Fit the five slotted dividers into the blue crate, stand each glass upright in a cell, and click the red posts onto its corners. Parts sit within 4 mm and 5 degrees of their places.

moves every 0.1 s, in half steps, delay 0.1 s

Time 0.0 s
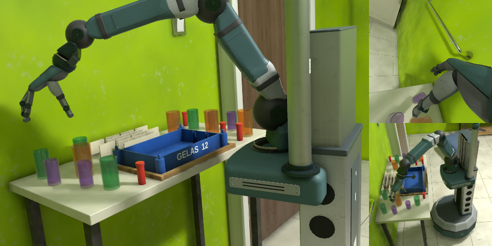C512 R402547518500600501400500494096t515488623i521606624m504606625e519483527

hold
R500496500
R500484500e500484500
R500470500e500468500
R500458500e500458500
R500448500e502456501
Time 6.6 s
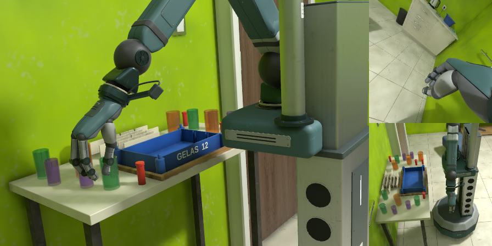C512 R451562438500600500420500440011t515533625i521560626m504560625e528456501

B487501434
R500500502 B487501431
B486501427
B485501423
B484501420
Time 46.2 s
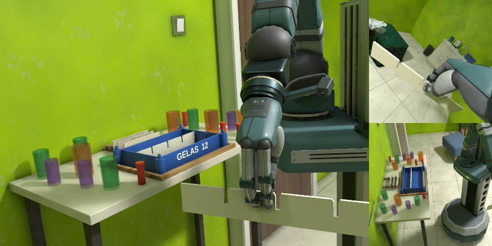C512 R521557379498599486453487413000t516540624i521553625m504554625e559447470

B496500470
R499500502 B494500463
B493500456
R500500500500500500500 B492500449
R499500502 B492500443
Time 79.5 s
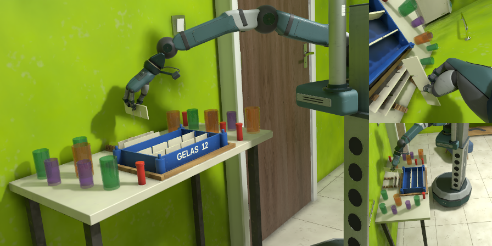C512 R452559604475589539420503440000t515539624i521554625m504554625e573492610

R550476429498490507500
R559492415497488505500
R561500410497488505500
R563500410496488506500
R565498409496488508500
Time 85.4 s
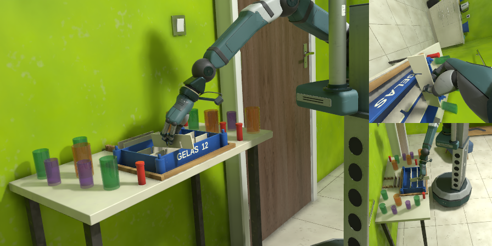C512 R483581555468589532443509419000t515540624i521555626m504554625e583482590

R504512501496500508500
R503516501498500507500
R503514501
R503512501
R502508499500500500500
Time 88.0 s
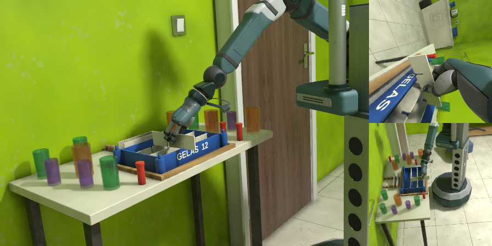C512 R484581556454585528443496418000t515539624i521554625m504554625e585479591

R502506499501500497500
R497508499503500495500
R496510499502500493500
R496512499502500493500
R497514499502500493500
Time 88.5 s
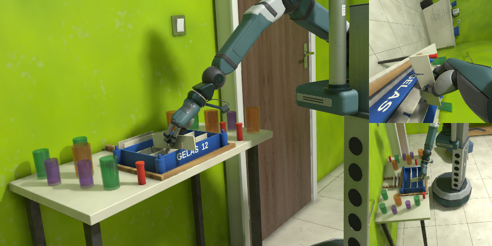C512 R484583555458586529443499418000t515540624i521554625m504554625e584481590

R498514501502500493500
R500510500
hold
hold
R500490500
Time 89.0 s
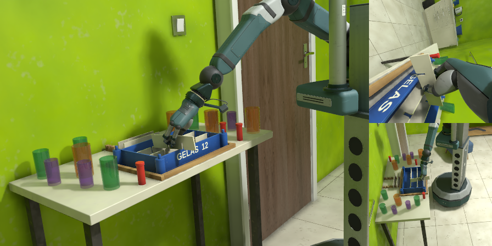C512 R484583555460587530443502418000t515540624i521554625m504555625e583481590

R500470500
R500458500
R501458502
R500474500
hold
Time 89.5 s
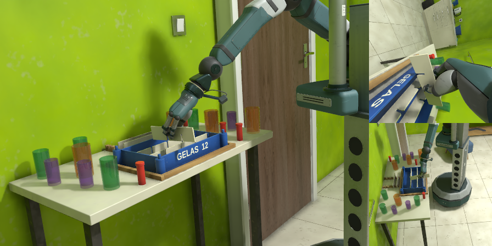C512 R484576555460587530442502418000t515540624i521554625m504555625e586478591

hold
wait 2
R484486514498502507500
R464474526496504514500
R446482541497506522500t501509497
R437500546496506527500
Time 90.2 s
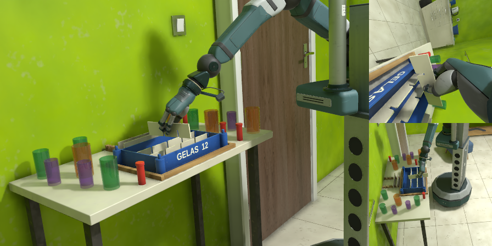C512 R480572558457585529441498419000t515540624i521554625m504555625e586477593

R452526535497506518500
R478544518
R494532506
hold
hold
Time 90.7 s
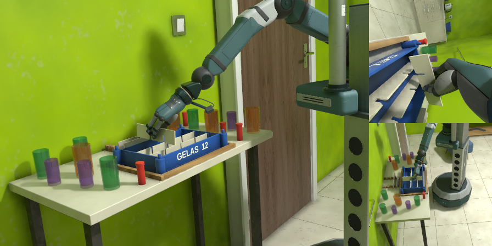C512 R470578565448580530439489421000t515540624i521554625m504555625e580484595

hold
hold
R502506499499500503500
R502512499497502503500
R500518500
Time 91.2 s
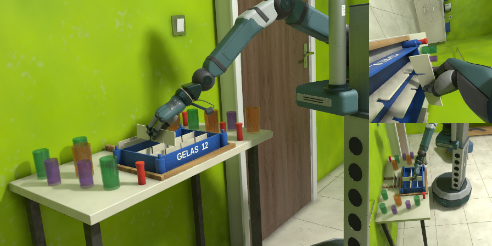C512 R470579565447580529439488422000t515540624i521554625m504555625e580485594

R500518500
R500514500
R502510499
R504508499
hold
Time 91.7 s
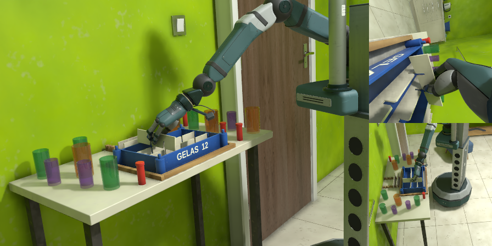C512 R470583564447580529439487422000t515540624i521554625m504555625e579487594

R501504497
R499506498499500498500
R500508500501500496500
R500510500502500493500
R497510499502500493500
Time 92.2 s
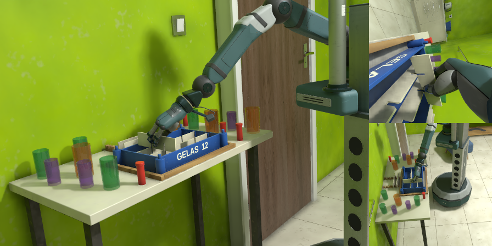C512 R470585564449581529438489422000t515540624i521554625m504555625e578488594

R497512499502500493500
hold
hold
hold
hold
R500506500499500498500
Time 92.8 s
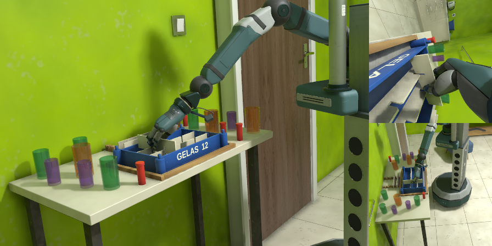C512 R470587564452582530438492422000t515540624i521554625m504555625e577489593

R500512500501500496500
R500516500
R500516500
R500512500
R500510500
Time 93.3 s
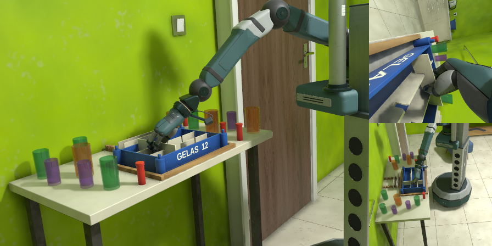C512 R470590564453583530438494422000t515540624i521554625m504555625e576492593

Rt500509497
hold
hold
hold
R500512500
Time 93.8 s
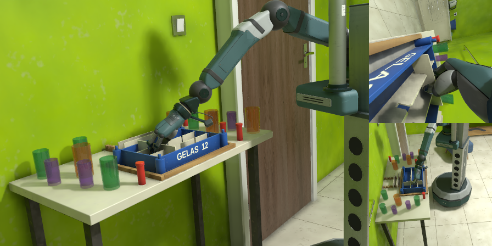C512 R470591564453583530438494422000t515540624i521554625m504555625e576493593

R500524500
R500522500
R500510500
R503504501
hold
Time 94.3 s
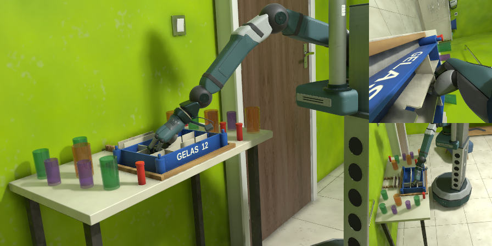C512 R470595564453583530438493422000t515540624i521554625m504555625e575495593

R500502500
hold
Rt501507498i500496499
Rt500502500i500499500m500499500
Rt500499500i500501500m500501500
Rt500497500i500503500m500503500
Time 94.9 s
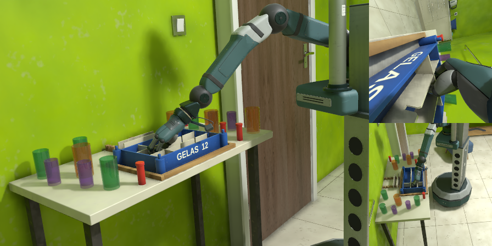C512 R470595564453583530438493422001t514539625i521555626m504555625e575495593

Rt500495500i500505500m500506500
Rt501494500i500506500m500506500
Rt501496500i500506500m500503500
Ri500505500
R501496502i500504500
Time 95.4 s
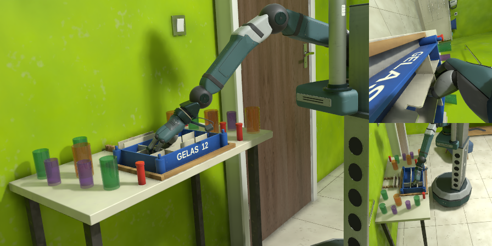C512 R470595564454583530438493422013t515533625i521561625m504561625e575495593

R501480502
R501460502
R501444502i500499500
R501434502i500497500
R498422501
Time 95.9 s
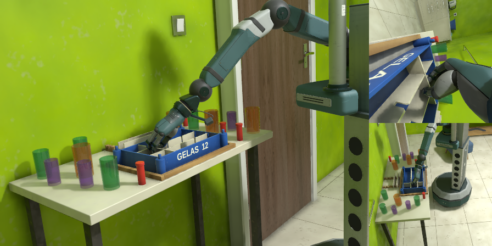C512 R470586564453583530438494422014t515533624i521563625m504561625e578488594

R500418500
R501428502
R501444502
R500470500
R500490500
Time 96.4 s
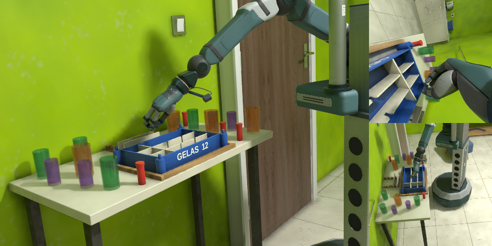C512 R470568564453583530438493422013t515533625i521561625m504561625e583480595

hold
hold
hold
R495486510495506497500
R490474520491512497500
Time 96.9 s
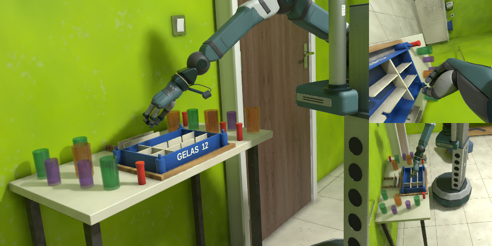C512 R469567565455584530436493423013t515533625i521561625m504561625e583480596

R487478525485518494500
R487490525480524490500
R485498526477526489500
R483498531478526490500
R483498533479526492500
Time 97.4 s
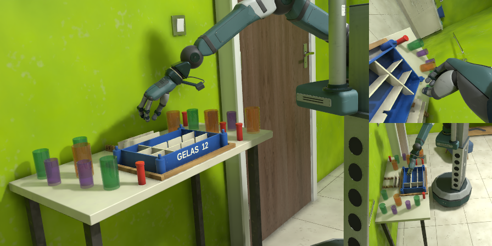C512 R466564571467592523421487440013t515533625i521561625m504561625e581481599

R483498533478528490500
R483498533478528490500
R483498533479526492500
R485498532479526492500
R485500532479528492500
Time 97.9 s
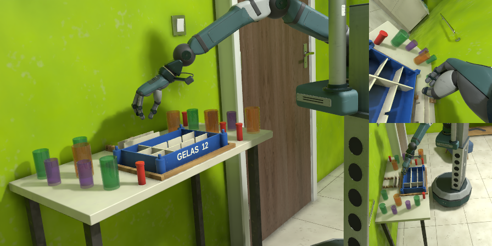C512 R462564579480597510408484465013t515533625i521561625m504561625e578484603

R485500532479528492500
R485498530479528492500
R485500532479528492500
R485500532480528492500
R485500532481528494500
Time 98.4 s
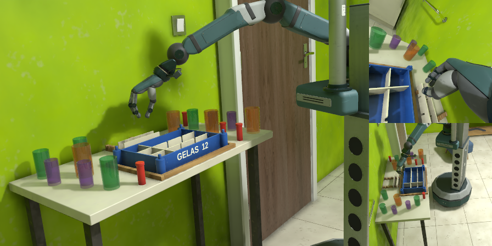C512 R458564587488599494401488493013t515533625i521561625m504561625e576488606

R487500532479528494500
R487500532479528494500
R487498530479528494500
R487500530479528494500
R487502532479528494500
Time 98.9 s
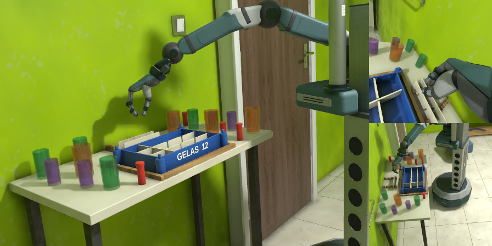C512 R454564594491597478402495521013t515533625i521561625m504561625e573492610

R489500529479528494500
R490502527479528494500
R492502526480528496500
R491502524480528496500
R494504519480528496500
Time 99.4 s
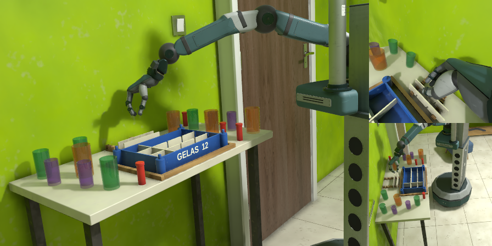C512 R451565600487592462412507546013t515533625i521561625m504561625e571495613

R495506516480528496500
R496504514482524497500
R497504511487518498500
R499504509489516497500
R499508509489516497500
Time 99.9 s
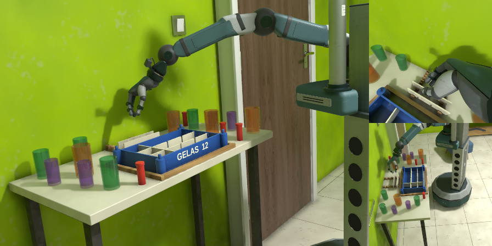C512 R450566603481586452423518562013t515533625i521561625m504561625e571497614

R492530521491514499500
R485554532496510499500
R488566527
R494560513500502500500
R499534504
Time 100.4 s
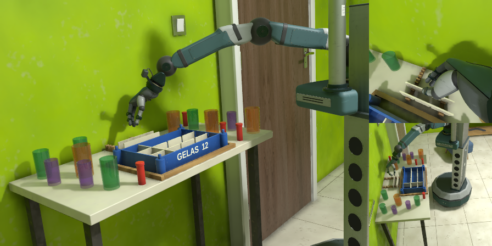C512 R447579608478584450429521567013t515533625i521561625m504561625e567507616

R501512502
hold
hold
hold
R503518501
R503534501
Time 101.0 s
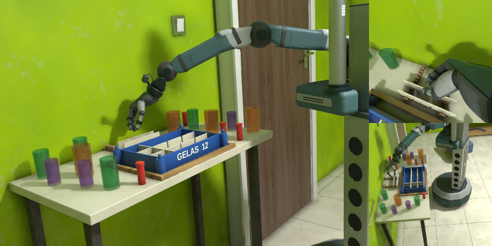C512 R447580608478584450429521567013t515533625i521561625m504561625e567507616

R501538502
R500530500
R502526499
R500524500
R500514500
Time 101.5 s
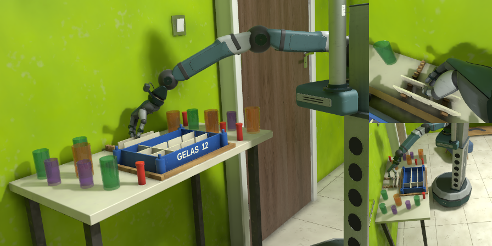C512 R448589609478584450429521567013t515533625i521561625m504561625e566512616

hold
hold
Rt500505500i500495500m500496500
hold
Rt500505500i500495500m500496500
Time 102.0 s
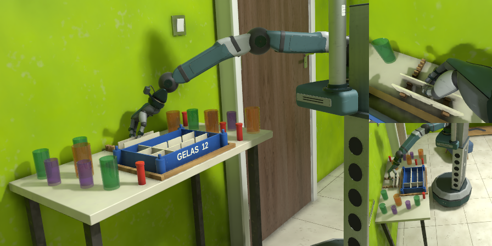C512 R448591608478584450429521567007t515536625i521558626m504558625e566513616

Rt500505500i500495500m500495500
Rt500505500i500495500m500498500
Rt500502500i500498500m500499500
Rt500505498i500498499m500499499
Rt501509496i500496497m500497498
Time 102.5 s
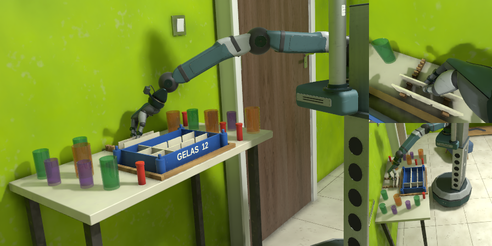C512 R448591609478584450429521567002t515538625i521554626m504557626e566513616

Rt501510496i500495497
Rt501510497i499493498m500495498
Ri499493498
hold
hold
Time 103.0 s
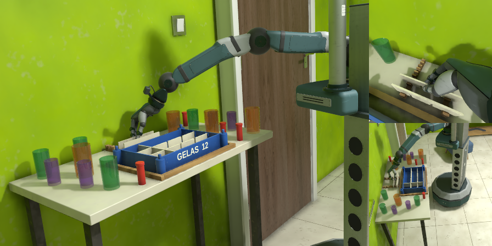C512 R448591609478584450429521567001t515539625i521554625m504556625e566513616

R500478500
R500456500
R500438500
R501430502
R499416503
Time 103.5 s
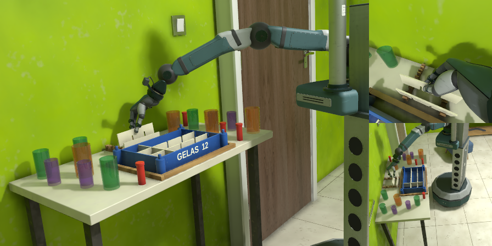C512 R447579609478584450429521567000t515539625i521554625m504555625e567507617

R497406503500502500500
R497412503
R499432503
R498462501500500500500
hold
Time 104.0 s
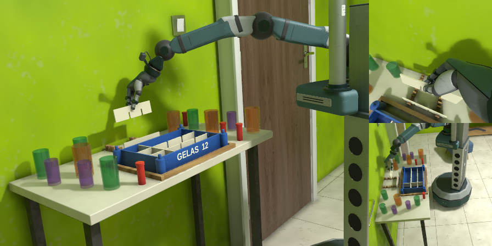C512 R447560610477584450429521568000t515539625i521554625m504555625e569500617

hold
hold
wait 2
B498500498
B495500496
B491500492
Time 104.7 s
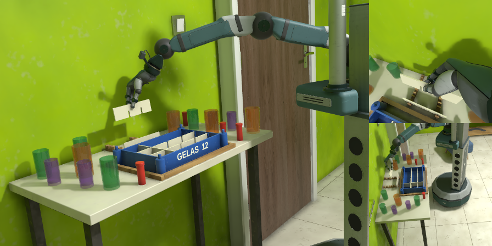C512 R447560610477584450430521568000t515539625i521554625m504555625e570500616

B488500489
B484500486
B481500483
B477500480
R501498502 B474501477
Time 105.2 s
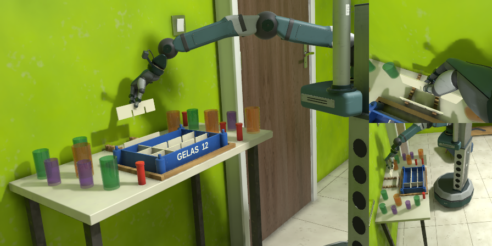C512 R451560612474584452433521572000t515539625i521554625m504555625e574500612

B471501474
B467501472
B464501470
B461501466
B458501463
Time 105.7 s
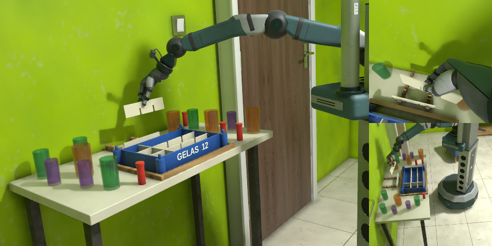C512 R459560618469584455442521579000t515539625i521554625m504555625e581500604

R501500502 B455502461
B452502458
B449502456
B446502454
B444503452
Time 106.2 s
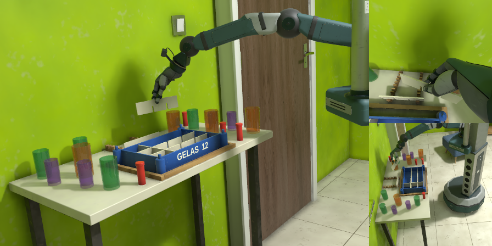C512 R471560624462584460455521587000t515539625i521554625m504555625e590500591

R501498502 B442503450
B439503448
B437503447
R501500499 B435504444
B434504442
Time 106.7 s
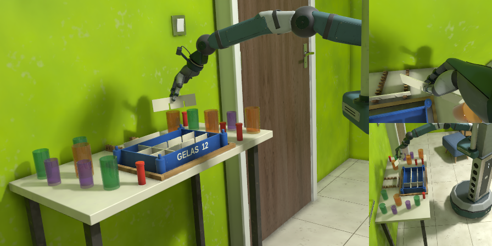C512 R489560628455584469474521594000t515539625i521554625m504555625e598500572

B432504442
B430504442
B428504439
B427505437
B426505436
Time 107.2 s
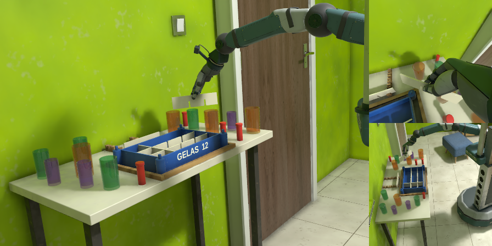C512 R509560629449584480496521598000t515539625i521554625m504555625e602500549

B426505437
B425505437
B424505436
B423505435
B423505434
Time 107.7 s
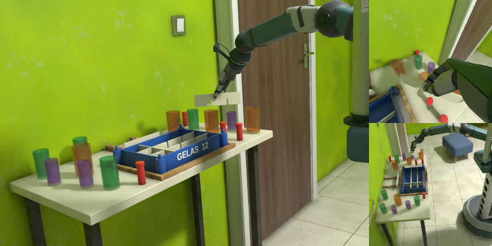C512 R530560624446584493520521596000t515539625i521554625m504555625e600500524

B423505434
B423505435
B423505435
B424505435
R502500502 B425505435
